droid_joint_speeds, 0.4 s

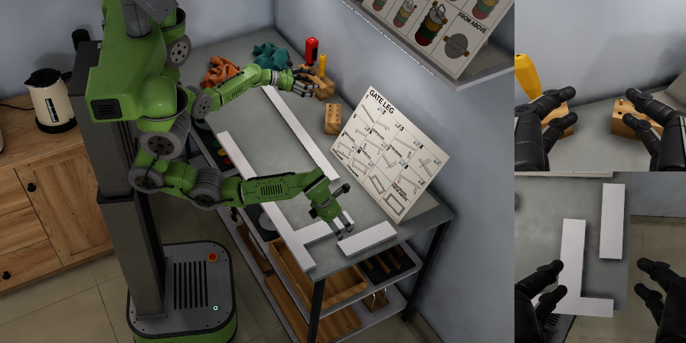R joints 13 -24 81 51 50 -111 90, 550 -249 159, 34 16 -93, 42 -91 0, 90, tips 18 -53 147, 18 53 146, -18 53 147, -18 -53 146. L joints 41 -16 52 51 84 -49 24, 614 455 152, 97 1 -25, 1 -100 -1, 60, tips 18 38 146, 18 -38 146, -18 -37 146, -18 38 146. Torso joints 737. Base. Camera 216 -1224 1463, 7 68 -73, 99 -11 -1

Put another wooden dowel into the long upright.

[0.00, 0.00, 0.00, 0.00, 0.00, 0.00, 0.00, 0.29, 0.000, 0.000, 0.000, 0.000, 0.000, 0.000, 0.000, 0.000, 0.000, 0.000, 0.000, 0.000, -0.26, 0.06, -0.08, -0.03, 0.15, -0.25, -0.04, 0.52, 0.000, 0.000, 0.000, 0.000, 0.000, 0.000, 0.000, 0.000, 0.000, 0.000, 0.000, 0.000, 0.000, 0.000, 0.000, 0.000]
